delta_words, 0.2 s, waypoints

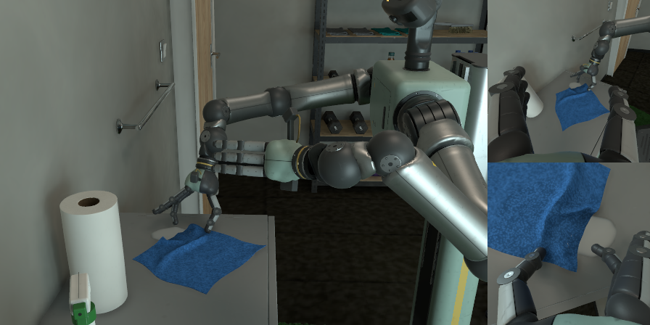R -142 639 1176, -24 85 -47, -96 -16 21, 73, tips 0 -46 145, 23 99 132, 0 44 147, -23 103 129. L 10 354 922, -64 22 73, 76 27 59, 126, tips 0 76 145, 23 -74 147, 0 -74 147, -23 -74 147. Camera 1527, 0 37 93, 100 0 0

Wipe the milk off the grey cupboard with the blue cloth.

R left 8 down 6 away 27 tipaway 2 tipleft 1 close 2t500501500i500504496m500501500r500500500 L left 1 tipaway 0
